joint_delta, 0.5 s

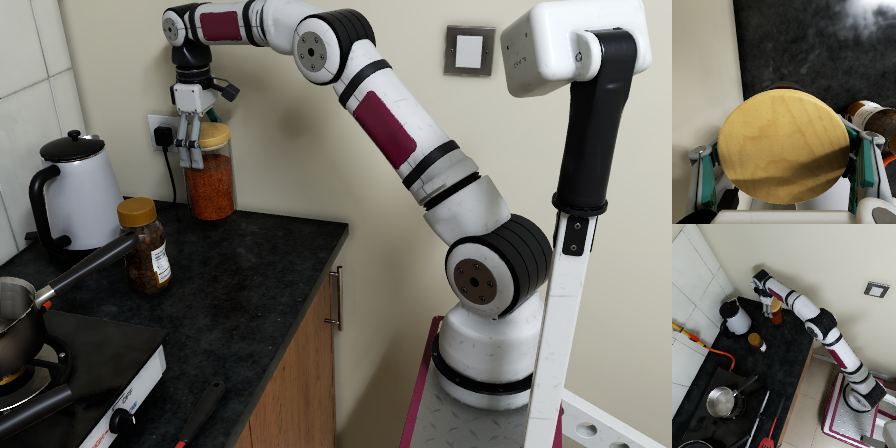R joints 28 45 4 54 -3 82 -24, 890 -288 186, -1 -1 -100, 0 100 -1, 99. Torso joints 357. Camera 296 793 685, 25 -84 -48, -96 -28 -2

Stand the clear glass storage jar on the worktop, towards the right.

R495482500524500493506482
